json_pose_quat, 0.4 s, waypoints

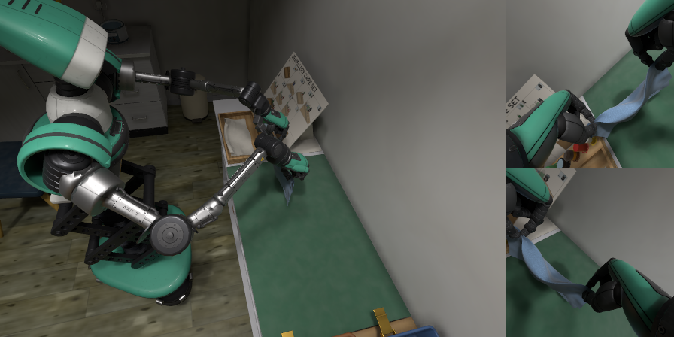R 644 -209 170, 1 0 -100, 99 13 1, 0, tips 16 39 123, 16 54 124, 6 45 63, -10 43 56, -22 42 51. L 643 -34 172, 1 0 -100, -99 16 -1, 0, tips 15 -39 123, 17 -53 124, 6 -45 62, -10 -43 56, -22 -42 51. Base. Camera 359 -718 863, 18 62 -76, 97 -23 5
{"right": {"position": [0.644, -0.209, 0.170], "rotation": [0.004, 0.658, 0.753, 0.004], "gripper": 0.000, "thumb": [0.016, 0.039, 0.123], "index": [0.016, 0.054, 0.124], "middle": [0.006, 0.045, 0.063], "ring": [-0.010, 0.043, 0.056], "little": [-0.022, 0.042, 0.051]}, "left": {"position": [0.643, -0.034, 0.172], "rotation": [0.003, -0.649, 0.761, -0.002], "gripper": 0.000, "thumb": [0.015, -0.039, 0.123], "index": [0.017, -0.053, 0.124], "middle": [0.006, -0.045, 0.062], "ring": [-0.010, -0.043, 0.056], "little": [-0.022, -0.042, 0.051]}, "base": [0.000, 0.000, 0.000]}

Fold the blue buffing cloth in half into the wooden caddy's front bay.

{"right": {"position": [0.655, -0.248, 0.137], "rotation": [0.007, 0.658, 0.753, 0.005], "thumb": [0.016, 0.049, 0.120], "index": [0.018, 0.046, 0.121], "middle": [0.006, 0.046, 0.064]}, "left": {"position": [0.655, -0.074, 0.138], "rotation": [0.006, -0.649, 0.761, -0.009], "thumb": [0.016, -0.049, 0.120], "index": [0.018, -0.043, 0.121], "little": [-0.021, -0.041, 0.052]}}
